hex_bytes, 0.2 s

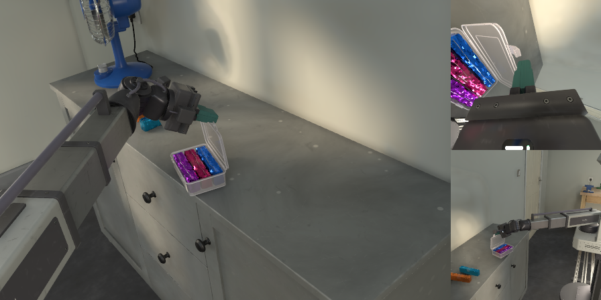R -87 494 937, 81 50 32, 46 -87 18, 0. Base. Camera 644, -6 53 85, 99 10 0

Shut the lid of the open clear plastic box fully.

7FF6EC6D487F7FE7FBFFF800800800
